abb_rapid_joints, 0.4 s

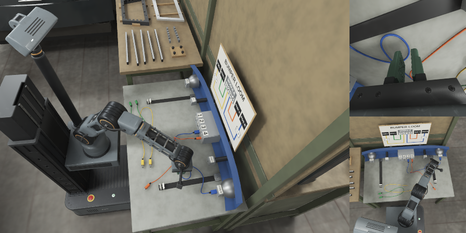R joints 29 33 83 4 66 -118, 513 -241 48, 0 7 -100, -100 5 1, 16. Torso joints 278. Base. Camera 401 -647 1092, 10 57 -81, 99 -13 3
MoveAbsJ [29.3,33.4,83.2,4.1,65.6,-117.9], vmax, fine, tool0;
g_MoveTo 15.7;
Set_torso [278.3];
Set_base [0.0,0.0,0.0];

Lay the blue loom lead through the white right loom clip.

MoveAbsJ [29.4,36.3,82.5,3.1,64.5,-136.6], vmax, fine, tool0;
Set_base [0.2,0.0,0.0];
